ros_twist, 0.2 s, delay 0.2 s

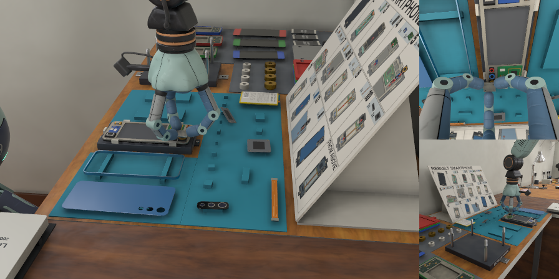R 426 -75 30, 1 -1 -100, 55 84 0, 20, tips 0 -18 132, 16 9 132, -16 8 133. Base. Camera 559 -768 399, -11 87 -47, 99 12 0

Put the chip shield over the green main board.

twist: {linear: {x: -0.018, y: 0.045, z: -0.016}, angular: {x: 0.00, y: 0.00, z: 0.00}}
gripper: {position: 0.005}
thumb: {thumb_x: 0.000, thumb_y: 0.000, thumb_z: 0.000}
index: {index_x: 0.000, index_y: 0.000, index_z: 0.000}
middle: {middle_x: 0.000, middle_y: 0.000, middle_z: 0.000}
cmd_vel: {linear: {x: 0.000, y: 0.000}, angular: {z: 0.00}}
